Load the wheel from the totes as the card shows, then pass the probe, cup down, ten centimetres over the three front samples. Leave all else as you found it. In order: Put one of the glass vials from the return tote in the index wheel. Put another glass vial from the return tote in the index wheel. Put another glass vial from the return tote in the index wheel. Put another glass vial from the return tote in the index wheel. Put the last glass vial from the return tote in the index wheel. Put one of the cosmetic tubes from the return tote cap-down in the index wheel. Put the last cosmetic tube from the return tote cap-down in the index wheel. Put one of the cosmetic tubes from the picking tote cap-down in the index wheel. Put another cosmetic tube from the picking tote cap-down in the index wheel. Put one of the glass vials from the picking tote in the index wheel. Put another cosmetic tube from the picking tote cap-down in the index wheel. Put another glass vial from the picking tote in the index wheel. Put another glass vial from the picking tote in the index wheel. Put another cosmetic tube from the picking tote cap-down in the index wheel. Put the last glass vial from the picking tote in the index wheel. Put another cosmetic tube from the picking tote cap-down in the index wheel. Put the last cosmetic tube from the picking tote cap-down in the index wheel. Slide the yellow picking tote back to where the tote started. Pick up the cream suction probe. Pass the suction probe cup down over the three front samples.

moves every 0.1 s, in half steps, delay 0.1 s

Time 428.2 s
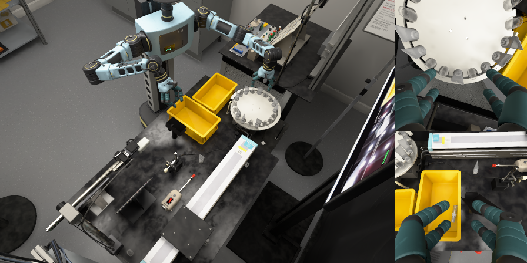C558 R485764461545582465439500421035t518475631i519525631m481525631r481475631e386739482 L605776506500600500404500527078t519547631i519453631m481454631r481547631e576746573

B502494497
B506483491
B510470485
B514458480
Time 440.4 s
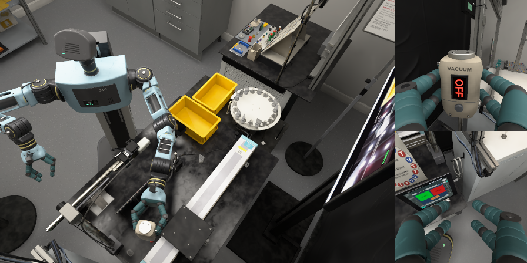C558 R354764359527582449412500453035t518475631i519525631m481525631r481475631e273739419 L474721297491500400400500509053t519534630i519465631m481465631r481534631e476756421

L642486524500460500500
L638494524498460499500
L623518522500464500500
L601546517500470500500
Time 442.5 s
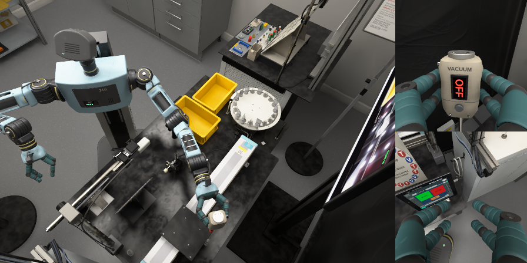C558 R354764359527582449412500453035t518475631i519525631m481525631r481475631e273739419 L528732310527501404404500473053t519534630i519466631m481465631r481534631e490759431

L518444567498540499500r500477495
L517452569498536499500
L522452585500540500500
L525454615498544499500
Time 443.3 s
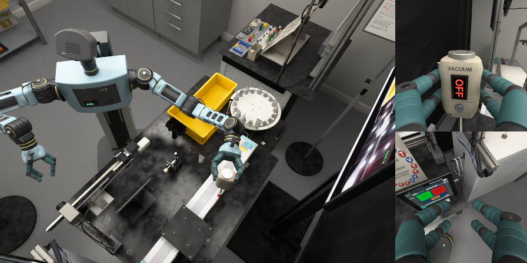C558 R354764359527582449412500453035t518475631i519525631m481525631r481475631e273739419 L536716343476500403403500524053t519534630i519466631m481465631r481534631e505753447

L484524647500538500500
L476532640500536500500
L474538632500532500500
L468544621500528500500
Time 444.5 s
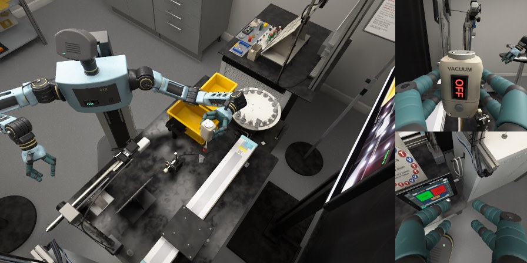C558 R354764359527582449412500453035t518475631i519525631m481525631r481475631e273739419 L523737405433500425425500567053t519534630i519466631m481465631r481534631e506778483

hold
hold
hold
hold
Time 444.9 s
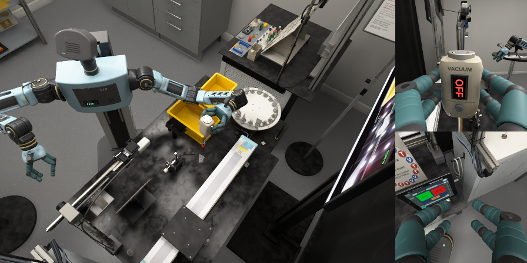C558 R354764359526582449412500453035t518475631i519525631m481525631r481475631e273739419 L522737409430500428428500570053t519534630i519466631m481465631r481534631e506778483

hold
hold
L496498500
hold
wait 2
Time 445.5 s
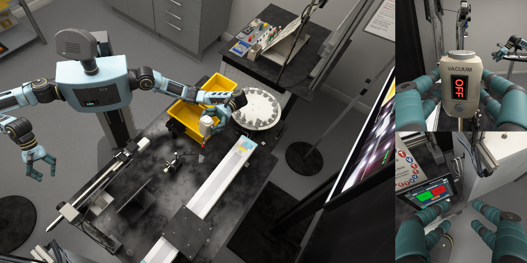C558 R354764359526582449412500453035t518475631i519525631m481525631r481475631e273739419 L522737408430500429429500570053t519534630i519466631m481465631r481534631e506778483

hold
L496480480509500491500
L497464461516498481500
L497454447521498477500
L496454446522496478500
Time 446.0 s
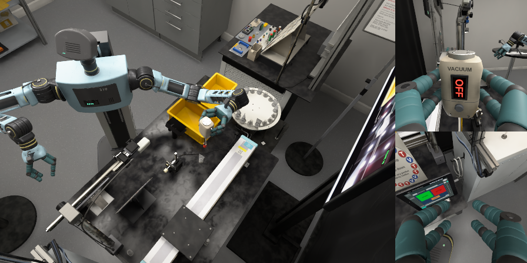C558 R354764359526582449412500453035t518475631i519525631m481525631r481475631e273739419 L522734404430509429429500570053t519534630i519466631m481465631r481534631e509774482

L497456449522496478500
L500456451522494478500
L499462448524492474500
L493466438527492469500
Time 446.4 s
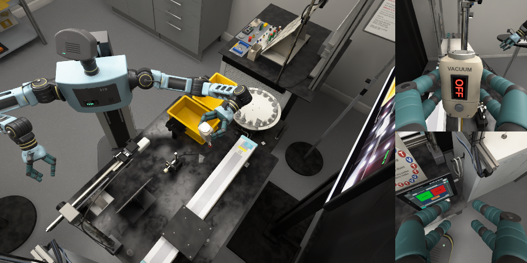C558 R354764359526582449412500453035t518475631i519525631m481525631r481475631e273739419 L522728394433528431428500569053t519534630i519466631m481465631r481534631e514756480

L484470429531492464500
L479476431530494466500
L476484441528494471500
L467502441530494468500
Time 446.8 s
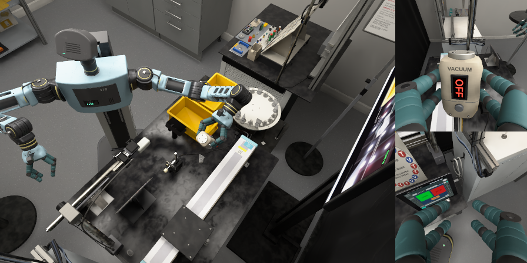C558 R354764359526582449412500453035t518475631i519525631m481525631r481475631e273739419 L520725383443552436426501567053t519534630i519466631m481465631r481534631e513746464

L455520428536492460500
L438548418544492453500
L424572415548492450500
L414596421548492450500
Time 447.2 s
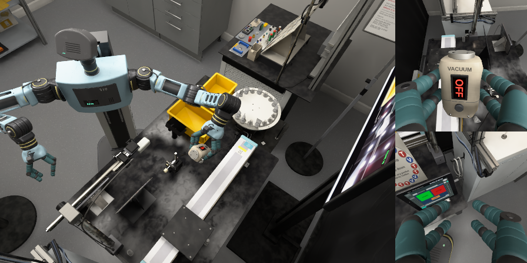C558 R354764359526582449412500453035t518475631i519525631m481525631r481475631e273739419 L513731370460577450424503565053t519534630i519466631m481465631r481534631e507739451

L412612431544494453500
L411624442539496457500
L412630451537496463500
L416634458533496465500
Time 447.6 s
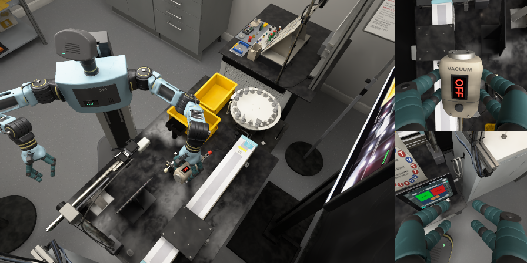C558 R354764359526582449412500453035t518475631i519525631m481525631r481475631e273739419 L499752358486595472423507564053t519534630i519466631m481465631r481534631e500740439

L418634463531496469500
L432634470524496474500e454534454
L448632478519498480500
L471628490511498488500
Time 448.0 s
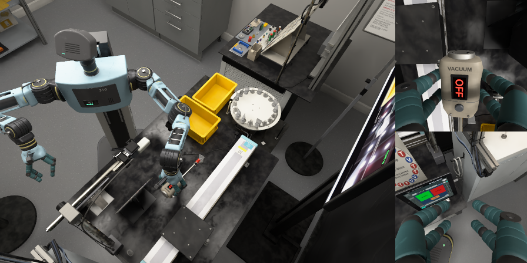C558 R354764359526582449412500453035t518475631i519525631m481525631r481475631e273739419 L485779351506599491423510563053t519534630i519466631m481465631r481534631e490748429

L486622497
L496618503
L500616504
L500606504
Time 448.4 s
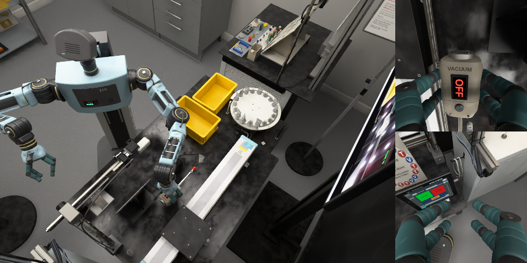C558 R354764359527582449412500453035t518475631i519525631m481525631r481475631e273739419 L483798351509599494423510563053t519534630i519466631m481465631r481534631e489756429

L501590503
L501572503
L501556503
L501534503
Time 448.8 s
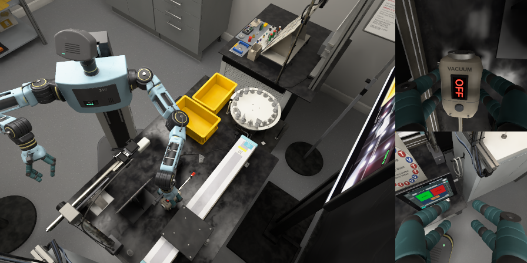C558 R354764359527582449412500453035t518475631i519525631m481525631r481475631e273739419 L483816351508599494423510563053t519534630i519466631m481465631r481534631e488764431

hold
L501502503
hold
hold
hold
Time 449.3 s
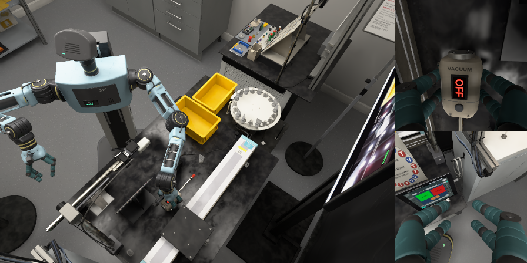C558 R354764359527582449412500453035t518475631i519525631m481525631r481475631e273739419 L483818351508599493423510563053t519534630i519466631m481465631r481534631e488765431

hold
L501496503
hold
L503496504
hold
L501496503
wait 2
L499498502t500493499i500514497m500513498r500486497
Lt500499500i500502500m500502500r500498500
Lt500502500i500498500m500498500r500502500
Lt500504500i500496500m500496500r500504500
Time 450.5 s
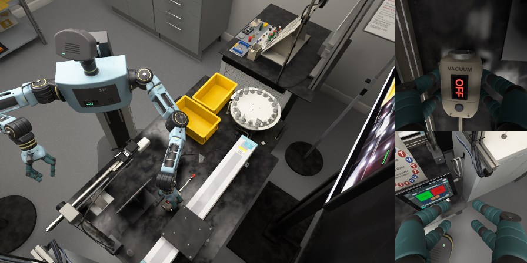C558 R354764359527582449412500453035t518475631i519525631m481525631r481475631e273739419 L484818351508599493423510563054t519535630i519465631m481465631r481535631e488765431

Lt500507500i500493500m500493500r500508500
Lt500515500i500485500m500485500r500515500
Lt500512500i500488500m500488500r500512500
Lt500507500m500492500
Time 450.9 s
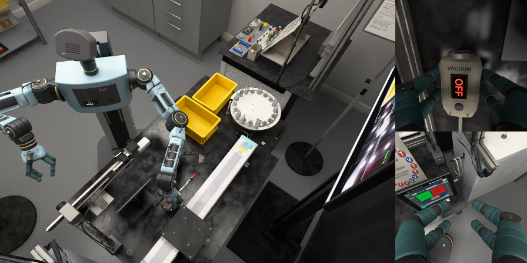C558 R354764359527582449412500453035t518475631i519525631m481525631r481475631e273739419 L484818351508599493423510563069t519543631i519458631m481458631r481542631e488765431

hold
Li500499500
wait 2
L501490503
L501468503
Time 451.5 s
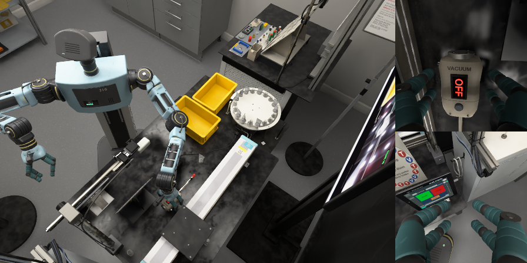C558 R354764359527582449412500453035t518475631i519525631m481525631r481475631e273739419 L484818351508599493423510563084t519550631i519450631m481450631r481550631e488765431

L501438503e507468495
L499410502e506458492
L500398504
L500406504
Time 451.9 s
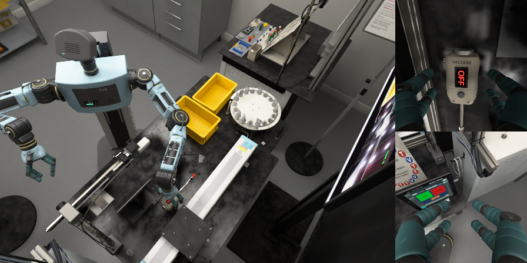C558 R354764359527582449412500453035t518475631i519525631m481525631r481475631e273739419 L484809351508599493423511563084t519550631i519450631m481450631r481550631e489761431

L501428503
L499460502
hold
hold
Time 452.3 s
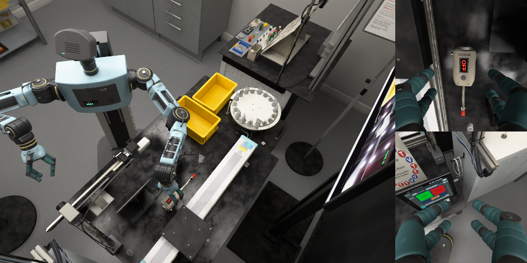C558 R354764359527582449412500453035t518475631i519525631m481525631r481475631e273739419 L484796351508599493423511563084t519550631i519450631m481450631r481550631e490756429

hold
hold
hold
hold
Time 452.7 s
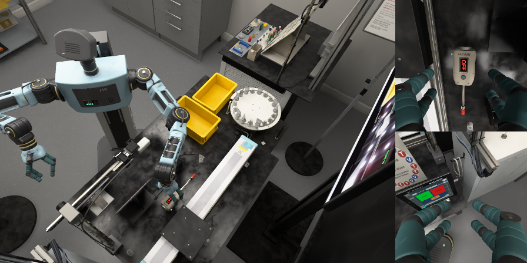C558 R354764359527582449412500453035t518475631i519525631m481525631r481475631e273739419 L484795351508599493423510563084t519550631i519450631m481450631r481550631e489756429

hold
hold
hold
hold
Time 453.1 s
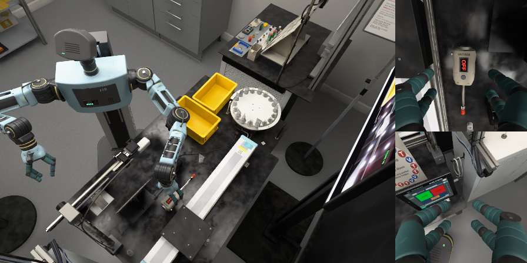C558 R354764359527582449412500453035t518475631i519525631m481525631r481475631e273739419 L484795351508599493423510563084t519550631i519450631m481450631r481550631e489756429

done
